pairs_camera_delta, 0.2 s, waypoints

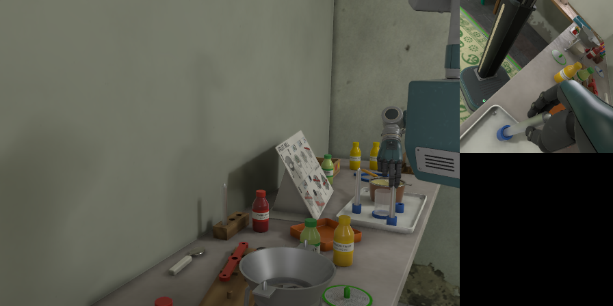R 532 98 1473, 1 98 20, -33 19 -93, 10, tips 15 33 124, 23 58 125, 6 57 124, -10 43 56, -22 42 51. Base. Camera 540, -1 -98 -20

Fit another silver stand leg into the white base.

position x=+1 y=+27 z=+5 rotation rx=-0.1 ry=-0.1 rz=-0.3 grip=-10 thumb thumb_x=+1 thumb_y=+12 thumb_z=-4 index index_x=+0 index_y=-5 index_z=-1 middle middle_x=+0 middle_y=-6 middle_z=-2 ring ring_x=-1 ring_y=+0 ring_z=+0 little little_x=+1 little_y=-1 little_z=+1
